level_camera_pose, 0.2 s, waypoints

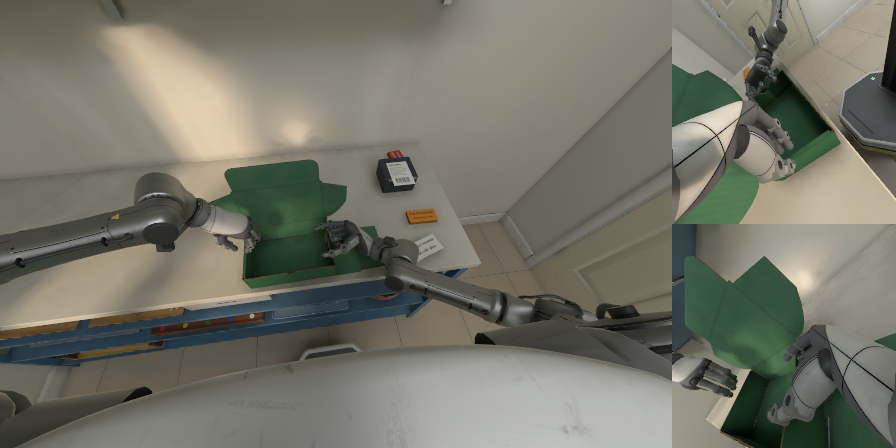R -40 598 343, -97 9 -24, -23 10 97, 51, tips 11 5 134, 18 97 136, 7 47 79, -11 44 70. L -258 566 303, -15 99 3, -98 -14 -17, 15, tips 16 -35 134, 25 -65 135, 6 -67 135, -11 -62 132. Base. Head -8 56. Camera 1478, 0 83 56, 100 0 0
R490649336403509476477510597051t500500500i500500500m500500500r500500500 L435641326485599503402486483015t500500500i500500500m500500500r500500500 B500500500 E500500

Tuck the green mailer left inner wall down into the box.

R490651336403509476477510597054t500498500i498501500r500500499 L436642326485599503402486483007t501496500i500505500m500504500r499506500 B501500500 E500499
